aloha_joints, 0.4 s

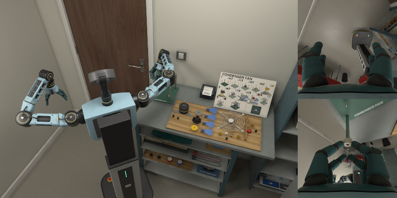R joints 105 71 -105 60 -55 111 -27, 427 -455 206, -23 53 -81, -92 -39 1, 15, tips 19 -15 131, 19 16 131, -19 9 128, -19 -10 129. L joints 125 80 -90 121 -66 115 -43, 339 322 314, 0 0 -100, 0 -100 0, 112, tips 19 66 131, 19 -66 131, -19 -66 131, -19 66 131. Torso joints 732. Base. Camera -1058 102 1457, 69 -23 -69, -35 -94 -4
[2.183, 1.391, -1.577, 2.110, -1.143, 2.013, -0.755, 1.00, 0.019, 0.066, 0.131, 0.019, -0.066, 0.131, -0.019, -0.066, 0.131, -0.019, 0.066, 0.131, 1.831, 1.233, -1.825, 1.044, -0.954, 1.942, -0.478, 0.13, 0.019, -0.015, 0.131, 0.019, 0.016, 0.131, -0.019, 0.009, 0.128, -0.019, -0.010, 0.129, 0.732, 0.000, 0.000, 0.000]

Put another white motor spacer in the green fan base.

[2.183, 1.392, -1.577, 2.110, -1.143, 2.013, -0.755, 1.00, 0.019, 0.066, 0.131, 0.019, -0.066, 0.131, -0.019, -0.066, 0.131, -0.019, 0.066, 0.131, 1.626, 1.207, -1.855, 1.005, -0.929, 1.757, -0.609, 0.00, 0.018, -0.007, 0.128, 0.021, 0.003, 0.126, -0.019, 0.004, 0.126, -0.019, -0.005, 0.127, 0.732, 0.000, 0.000, 0.000]
